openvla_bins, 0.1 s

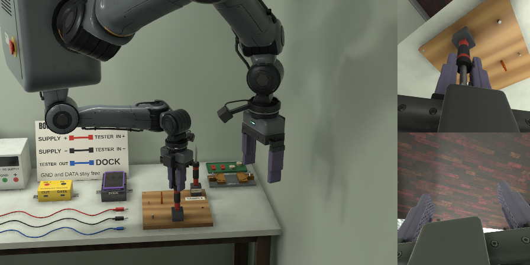R 137 76 1290, 0 93 36, 44 33 -84, 94. L -67 164 1828, 0 93 36, -79 -23 58, 22. Base. Camera 948, 0 -93 -36

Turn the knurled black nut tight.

128 128 128 128 128 128 255 128 128 128 128 168 143 43 128 128 128
